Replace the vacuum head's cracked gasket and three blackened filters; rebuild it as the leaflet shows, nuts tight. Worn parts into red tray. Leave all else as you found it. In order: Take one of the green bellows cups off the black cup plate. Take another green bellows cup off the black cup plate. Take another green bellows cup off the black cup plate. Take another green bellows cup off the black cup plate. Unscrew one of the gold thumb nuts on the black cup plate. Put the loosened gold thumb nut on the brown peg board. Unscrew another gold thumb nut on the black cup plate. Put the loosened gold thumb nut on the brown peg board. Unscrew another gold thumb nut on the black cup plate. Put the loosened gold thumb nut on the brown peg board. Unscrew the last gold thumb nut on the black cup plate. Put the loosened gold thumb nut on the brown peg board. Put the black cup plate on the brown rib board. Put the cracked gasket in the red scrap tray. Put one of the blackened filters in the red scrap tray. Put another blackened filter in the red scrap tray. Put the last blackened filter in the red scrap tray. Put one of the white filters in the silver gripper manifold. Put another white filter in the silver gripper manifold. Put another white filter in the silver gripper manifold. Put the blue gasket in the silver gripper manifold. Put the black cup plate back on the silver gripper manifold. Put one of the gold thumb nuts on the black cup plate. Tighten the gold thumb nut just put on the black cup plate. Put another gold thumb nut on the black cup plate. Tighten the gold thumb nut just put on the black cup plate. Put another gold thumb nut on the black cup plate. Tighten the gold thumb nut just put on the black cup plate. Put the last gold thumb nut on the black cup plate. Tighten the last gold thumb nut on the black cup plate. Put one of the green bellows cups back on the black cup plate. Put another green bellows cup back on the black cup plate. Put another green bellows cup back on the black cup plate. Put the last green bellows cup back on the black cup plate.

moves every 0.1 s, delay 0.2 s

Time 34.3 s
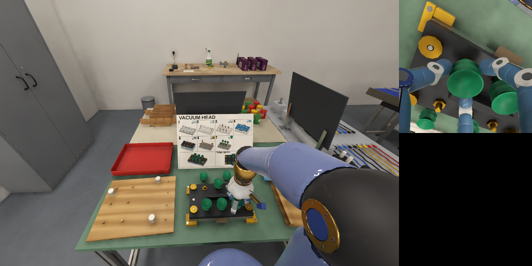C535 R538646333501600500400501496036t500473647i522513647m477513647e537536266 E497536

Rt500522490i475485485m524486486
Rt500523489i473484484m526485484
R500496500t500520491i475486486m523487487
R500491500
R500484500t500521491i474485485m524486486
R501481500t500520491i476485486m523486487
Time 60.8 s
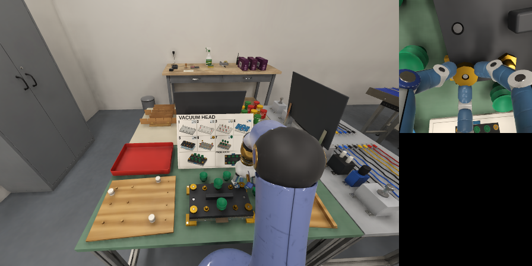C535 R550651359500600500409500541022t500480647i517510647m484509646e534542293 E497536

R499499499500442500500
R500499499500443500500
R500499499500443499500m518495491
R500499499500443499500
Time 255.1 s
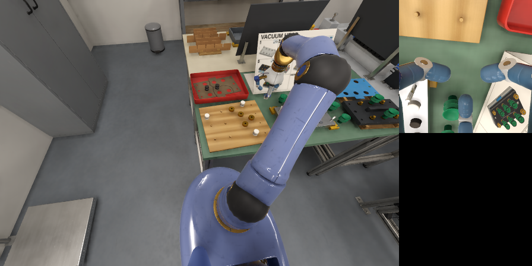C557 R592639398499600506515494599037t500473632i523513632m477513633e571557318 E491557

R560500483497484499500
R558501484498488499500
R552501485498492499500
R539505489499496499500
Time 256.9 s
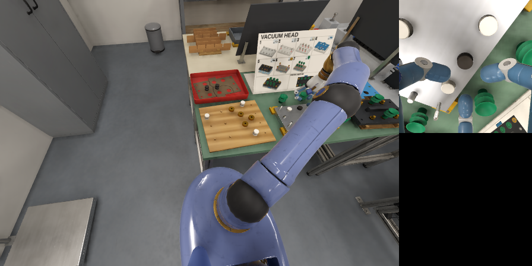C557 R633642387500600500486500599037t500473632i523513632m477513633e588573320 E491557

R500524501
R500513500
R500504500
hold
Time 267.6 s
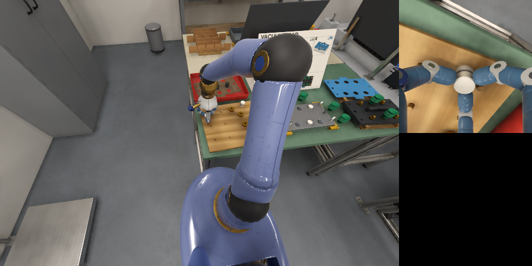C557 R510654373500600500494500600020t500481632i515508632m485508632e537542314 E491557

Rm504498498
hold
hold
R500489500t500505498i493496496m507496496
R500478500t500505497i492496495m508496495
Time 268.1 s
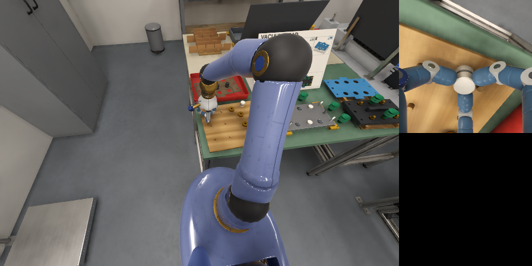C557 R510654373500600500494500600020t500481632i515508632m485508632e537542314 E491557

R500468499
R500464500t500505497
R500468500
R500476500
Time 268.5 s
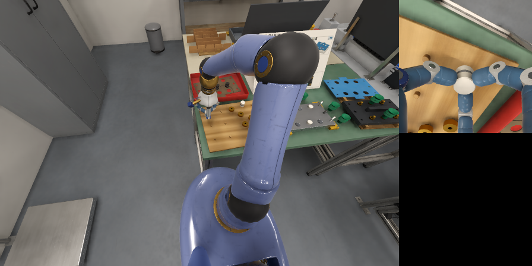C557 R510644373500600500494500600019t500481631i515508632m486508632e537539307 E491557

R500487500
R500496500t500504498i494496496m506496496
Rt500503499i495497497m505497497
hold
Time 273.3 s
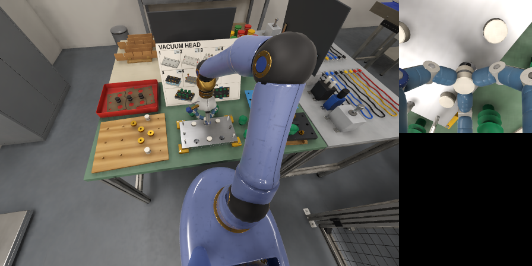C557 R509649363503599486486514598019t500481632i515508632m485508632e536541311 E491557

R500501500
R500502500
R500504500
R500505500
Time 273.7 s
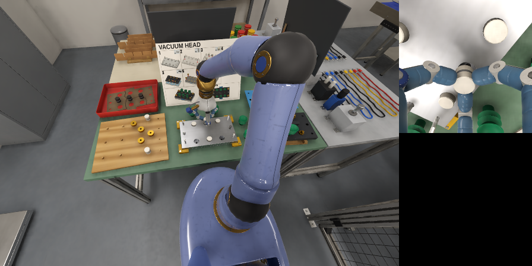C557 R509649363503599486486514598019t500481632i515508632m485508632e536541311 E491557

R500504500
R500502501
R500501502
R500501503
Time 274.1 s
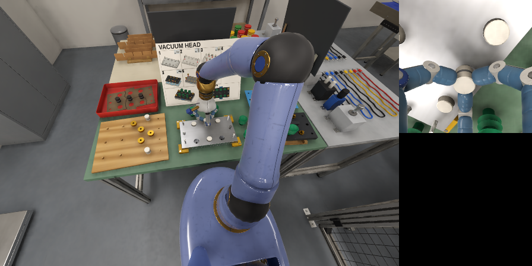C557 R509651363503599486486514598019t500481632i515508632m485508632e536541312 E491557

R500501502501500501500
R500502500503500501500
R500503498505500501500i495497496m504497497
R500503498507500501500
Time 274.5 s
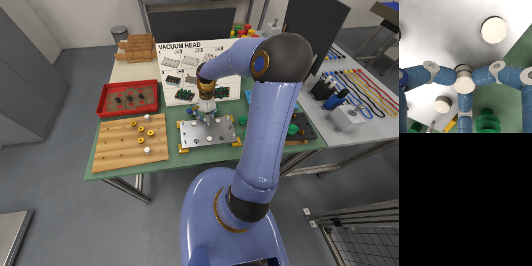C557 R509652364502599487486513598019t500481632i515508632m485508632e536541312 E491557

R500503498507500501500
R500504498506500501500
R500503499505500501500
hold
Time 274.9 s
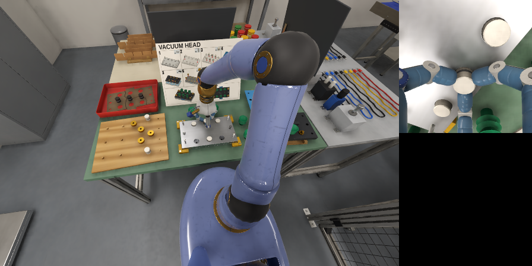C557 R508653363501600497486503599019t500481632i515508632m485508632e536539308 E491557

hold
hold
R500500500500501500500t500502499i498499499m502498499
R500500500500502500500t500499500i499500500m501500500
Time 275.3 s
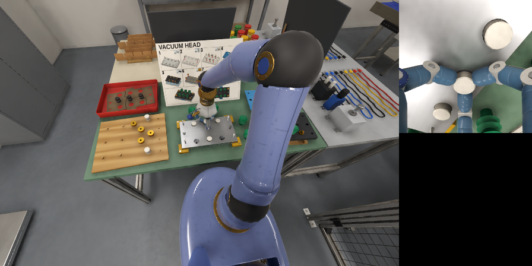C557 R508654363500600500486500599019t500481632i515508632m485508632e536538307 E491557

R500500500500503500500i501500500m499500500
R500499500500503500500t500498500i501501500m499501500
Rt500498500i502501500m498501500
R500497500t500497500i503501500m497502500
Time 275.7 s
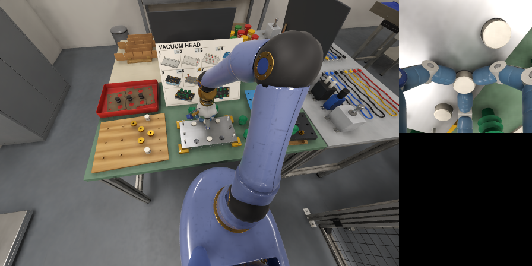C557 R508654363500600500490500599022t500479632i516509632m484508633e535538307 E491557

R500489500t500494500i506504500m493504500
R499480500t500495500i506504500
R493469500t500497500m495503500
R484463501
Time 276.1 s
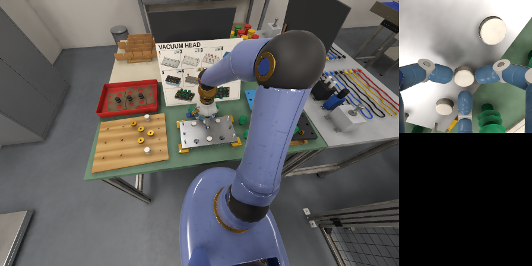C557 R508649363500600500490500599033t500474632i521512632m479512633e535537304 E491557

R464473504m499501500
R446488506499499500500
R438498507
R438500507500499500500
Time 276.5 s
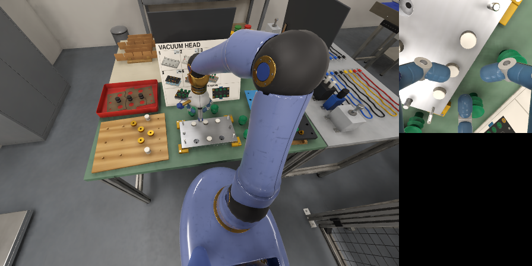C557 R494638365500600500489500599038t500473632i523513632m477513633e531537304 E491557

R437500507e477518527
R436500507501499501500
R436500507
R437500506500499501500
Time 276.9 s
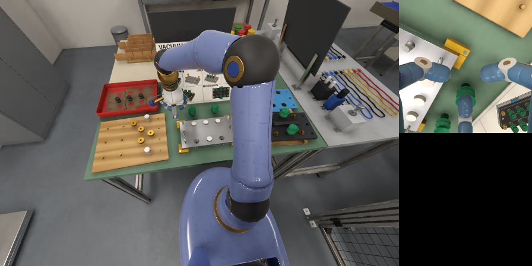C557 R466638368501600499488501599038t500473632i523513632m477513633e520544315 E491557

R441501507
R447503506501499501500
R461510504
R478515503
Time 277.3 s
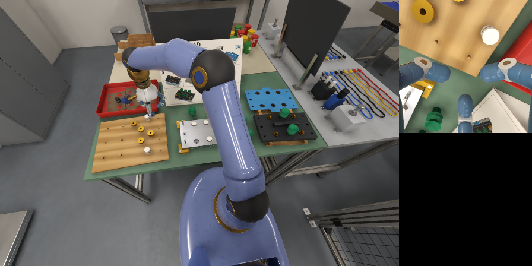C557 R441639371501600499487501599038t500473632i523513632m477513633e504557323 E491557

R491511502
hold
hold
hold
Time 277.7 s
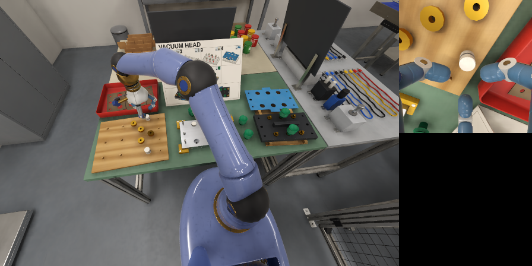C557 R435643371500600500486500599038t500473632i523513632m477513633e499561325 E491557

R499507502
R498514502
R498517502
R499517501
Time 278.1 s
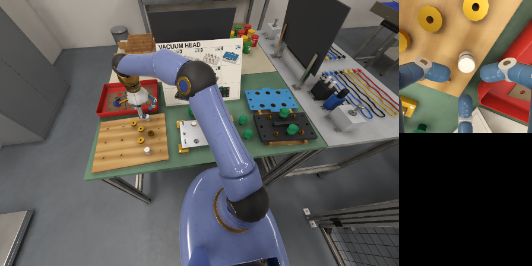C557 R434646372500600500486500599038t500473632i523513632m477513633e498562326 E491557

R499517500
R500515500
R500508500
hold
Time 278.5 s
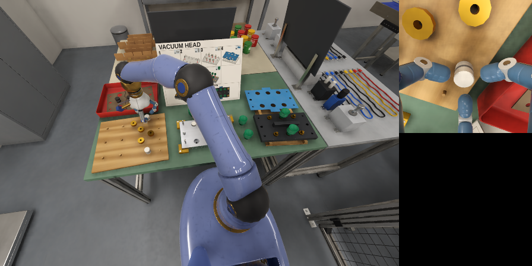C557 R434653372500600500486500599038t500473632i523513632m477513633e497565327 E491557

hold
Rt500503500i498499500m503499500
Rt500505500i496498500m505498500
Rt500505500
Rt500504500i496498500m504497499
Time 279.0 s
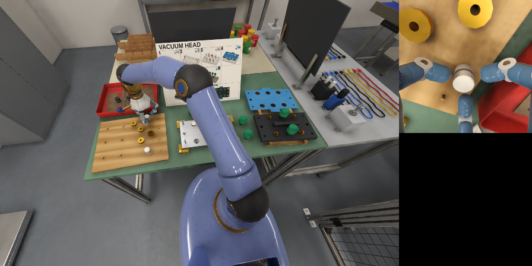C557 R434654372500600500486500599034t500475632i522512632m479513633e497565327 E491557

Rt500503500i496498500m504497499
Ri496498500m504497500
Rt500503500i496498500m504498500
Rt500503500i496498500m504498500
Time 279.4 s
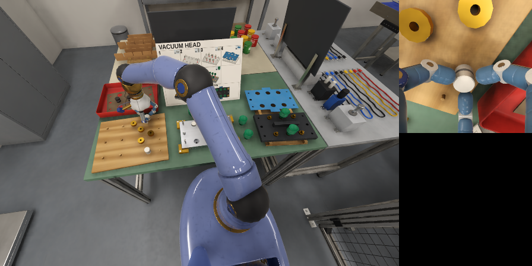C557 R434654372500600500486500599024t500480632i517510632m483510632e497565327 E491557

Rt500499500i496498500m499500500
Rt500500499i498499499m502499499
Rt500503498i496498497m505497497
Rt500503498i498499497m505498497
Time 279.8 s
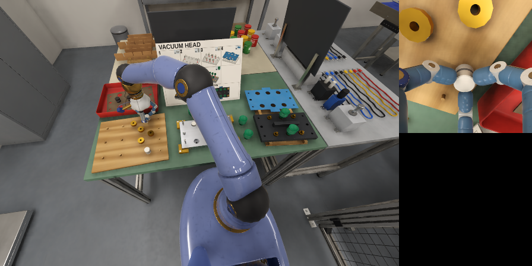C557 R434654372500600500486500599021t500479633i515509633m484509633e497565327 E491557

Ri498499498
hold
Rm503498498
hold
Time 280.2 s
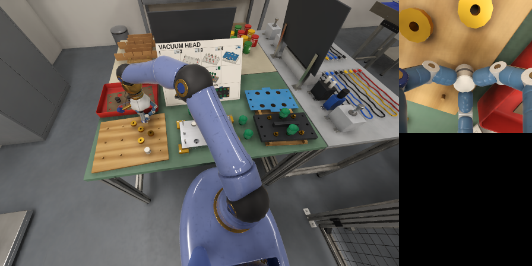C557 R434654372500600500486500599020t500481632i515509632m485509632e497565327 E491557

hold
R500487500t500503498i495497497m505497497
R503473499i494497497m506496497
R515463495500502500500t500504498m506496496e517479492
R530464490499505500500
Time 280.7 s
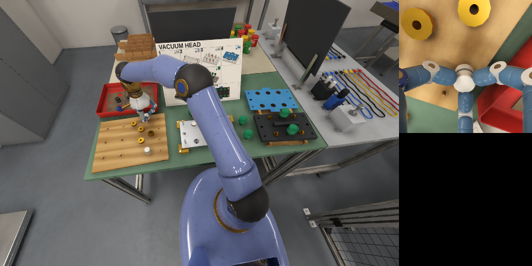C557 R435648372500600500486500599019t500481632i515508632m486508632e498563326 E491557

R545476486498512501500i494497497
R555491482498520502500t500505498i493496496m507496496
R560499481497524502500i493496495m508495495
R561500480496525502500
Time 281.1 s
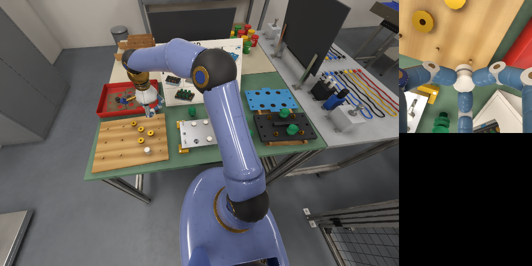C557 R452638366498600499504501600019t500481632i515508632m486508632e513548318 E491557

R561500480496525501500
R560500481496525501500
R560500481495524501500
R561500481495524501500
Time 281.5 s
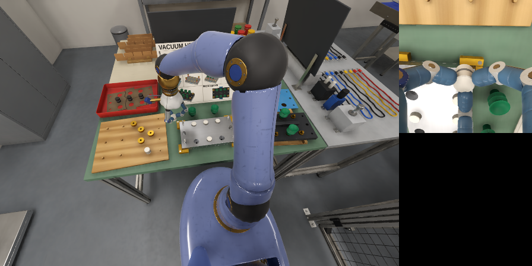C557 R478638358494600496540506591019t500481632i515508631m486508632e526537303 E491557

R560500481495525500500
R561500480495524500500
R561501480495519500500
R559502481496513500500
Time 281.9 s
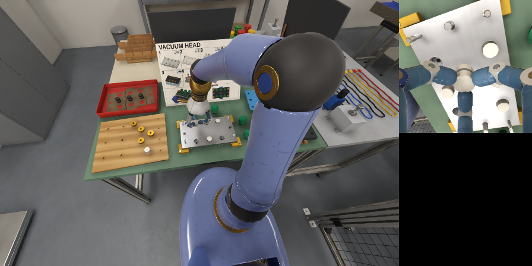C557 R503638349490599493569512571019t500481632i515508631m486508632e532531289 E491557

R550511484498507499500
R539521487
R523524493
R509522497
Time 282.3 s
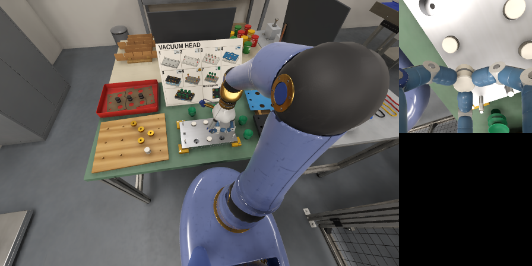C557 R525643342488599492578514561019t500481632i515508631m486508632e535530283 E491557

R501513499
hold
R500500500i495497497m506496496
Rt500504498i496498498m504497497
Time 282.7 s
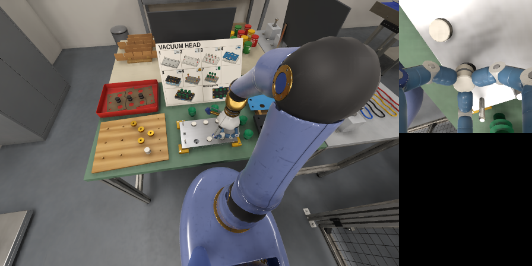C557 R527649341489599491578514561019t500481632i515508631m486508632e536531287 E491557

hold
hold
R500500500
R501502500
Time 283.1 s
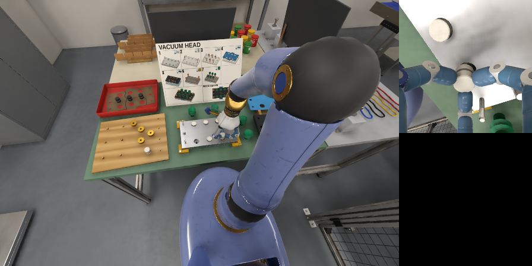C557 R527649341489599491578514561019t500481632i515508632m485508632e536531287 E491557

R501503500
R501504500
R501504500
R501503501
R502501502
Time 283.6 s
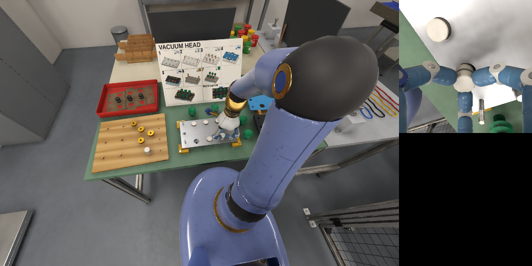C557 R527651341489599491578514561019t500481632i515508632m485508632e536531288 E491557

R502501502
R501502501501500499500
R500502500502500498500
R499503499504500496500
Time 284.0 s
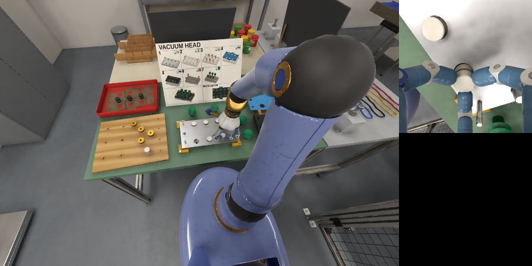C557 R528651342489599491578514561019t500481632i515508632m485508632e536532289 E491557

R499504498504500494500t500505497i494496496m506496496
R499504499504500494500t500504498i495497497m505496497
R499505499504500495500i496497497
R499504499503500497500i496497498
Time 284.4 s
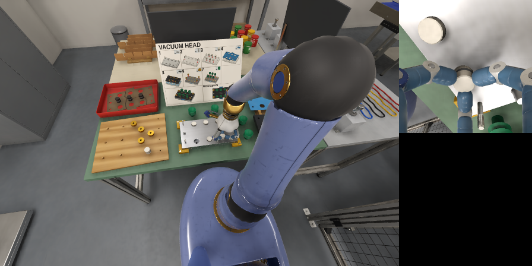C557 R528653342496600496578505562019t500481632i515508631m485508632e535531287 E491557

hold
hold
hold
R500500500500501500500t500502499i498498499m502498499
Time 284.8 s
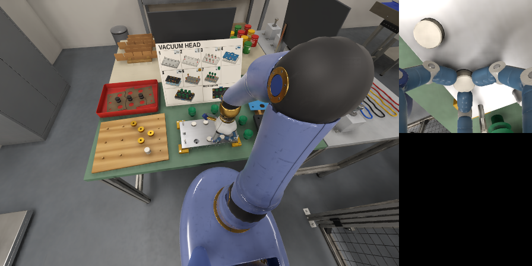C557 R527654341500600500579500562019t500481632i515508632m485508632e534531287 E491557

R500500500500503500500t500500499i499500500m501500500
R500500500500503500500t500499500i501500500m499500500
R500499500500502500500t500498500i502501500m499501500
Rt500498500m498501500
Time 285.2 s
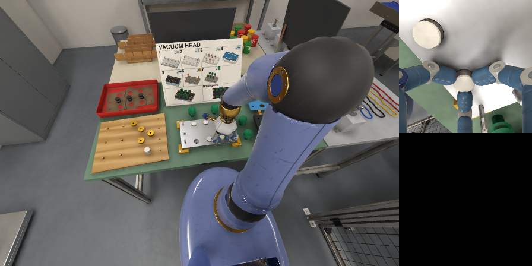C557 R527654341500600500580500560020t500480632i515508632m485508632e534531287 E491557

R500497500t500497500i503502500m497501500
R500489500t500494500i506504500m493504500
R499480499t500496500m494504500
R493469498m495504500
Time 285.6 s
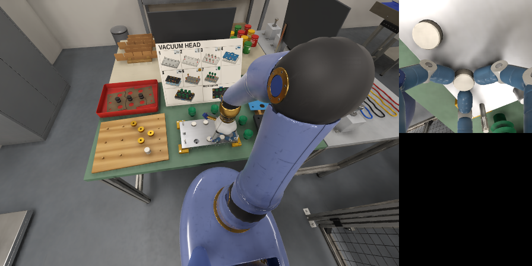C557 R527653341500600500581500559026t500477632i518510632m483509632e534531285 E491557

R483464497i502502500
R465474493
R448488490
R440497489
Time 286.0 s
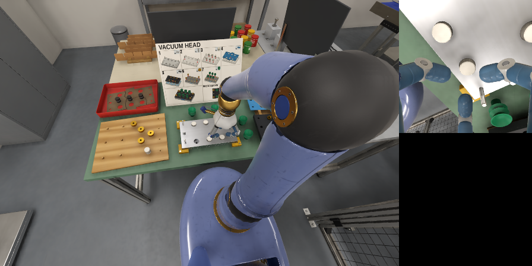C557 R522640341500600500581500559037t500473632i523513632m477513632e531529274 E491557

R439500488499499501500
R439500487500499501500
R438500487500499501500
R438500488
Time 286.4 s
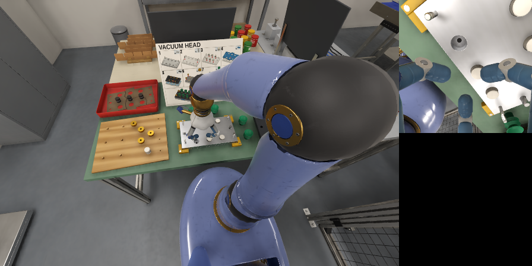C557 R497639335501600500580500560037t500473632i523514632m477513632e528530277 E491557

R439501488500499501500
R439501487
R438500487500499502500e480511531
R441501488
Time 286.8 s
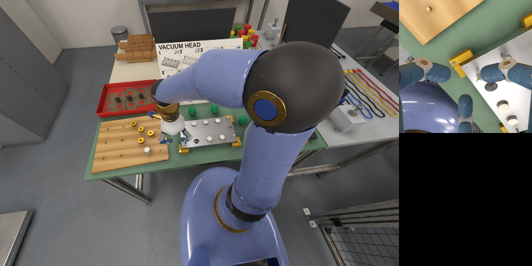C557 R471639330501600500580499561037t500473632i523514632m477513632e522532289 E491557

R447503490500499501500
R462510492500499501500
R478515495
R491510498
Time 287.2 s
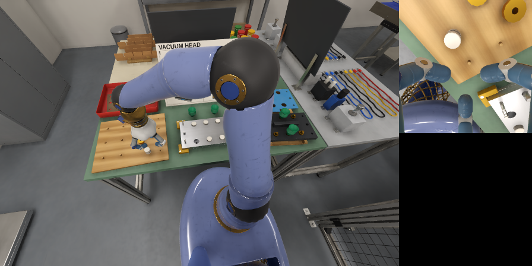C557 R447639325501600500579499562037t500473632i523514632m477513632e512538300 E491557

R497504500
hold
hold
R500506500
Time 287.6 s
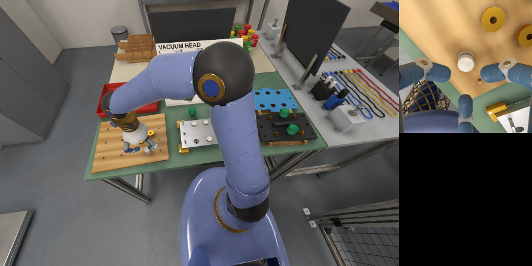C557 R443643325500600500579500562037t500473632i523514632m477513632e510539301 E491557

R501514501
R501518502
R500517501
R500516501
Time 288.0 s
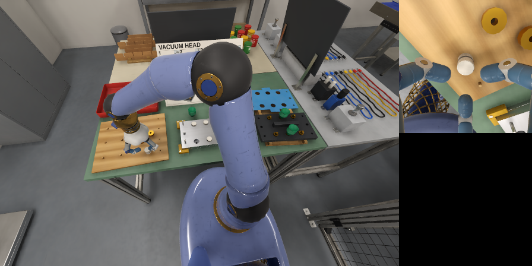C557 R443647325500600500579500562037t500473632i523514632m477513632e508541303 E491557

R500514500
R500508500
hold
hold
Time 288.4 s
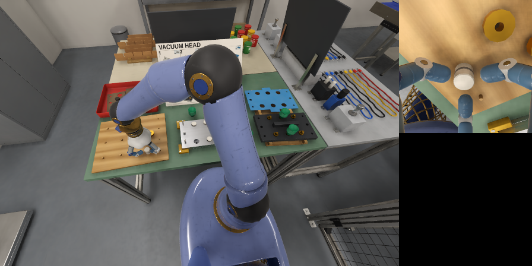C557 R443654325500600500579500562037t500473632i523514632m477513632e506543305 E491557

hold
Rt500506500i496497500m504498500
hold
Rm504498500
Rt500503500i496498500m504498500
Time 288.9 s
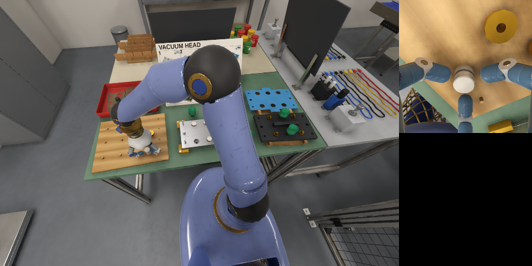C557 R443654325500600500579500562033t500476632i522513632m478513632e506543305 E491557

Ri496498500m504497500
Rt500502500i496498500m504497500
Rt500503500i496498500m504497500
Rt500501500i496498500m501500500
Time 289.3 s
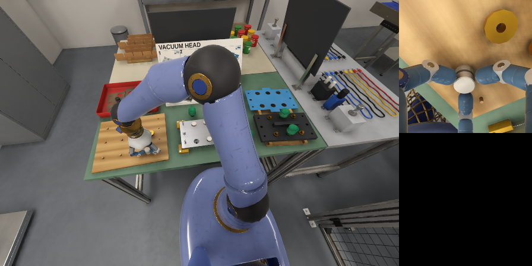C557 R443654325500600500579500562024t500480632i517510632m483510633e506543305 E491557

Rt500499500i499500500m501500499
Rt500501498i497498497m504498497
Rt500503498i496498497m506497497
Rt500503499i497498498m504498498
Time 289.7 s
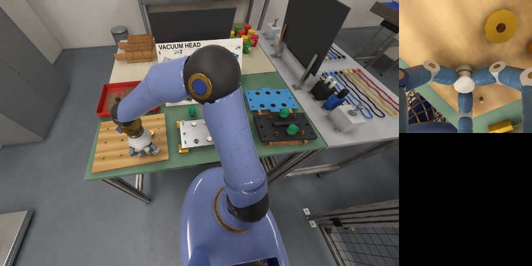C557 R443654325500600500579500562021t500480633i515509633m483509633e506543305 E491557

Rt500502499
Rm503498498
hold
hold
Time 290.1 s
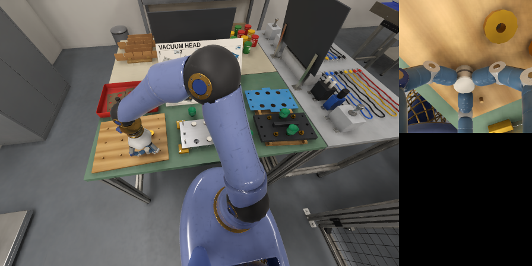C557 R443654325500600500579500562020t500481632i515508632m485509632e506543305 E491557

R500487499t500503498i495498497m505497497
R503473500t500504498m505496497
R515464503499500501500
R529464506498500502500t500504498i494497496m506496496
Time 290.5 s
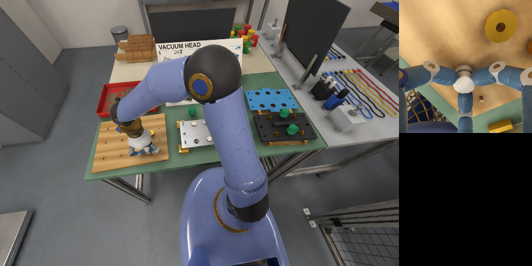C557 R444650325500600500579500562020t500481632i515508632m485509632e508540303 E491557

R545476510497500503500t500505498i493496496m507496496
R556491512496499503500t500505497m508495494
R560500513496499503500i493496496m508495495
R561501513496500503500
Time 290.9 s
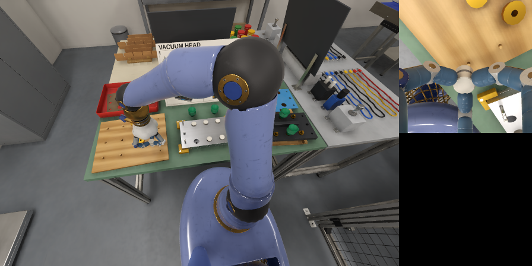C557 R458638329496600497578505562019t500481632i514508631m485508632e522533292 E491557

R562500513497500503500
R560502513497500503500
R551511511
R538521508
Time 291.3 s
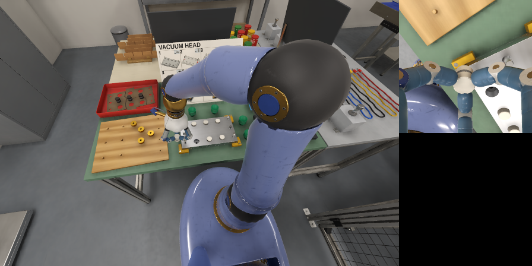C557 R484638334490599493578513562019t500481631i514508631m485508632e529530282 E491557

R522524505
R508522502
R501513500
hold
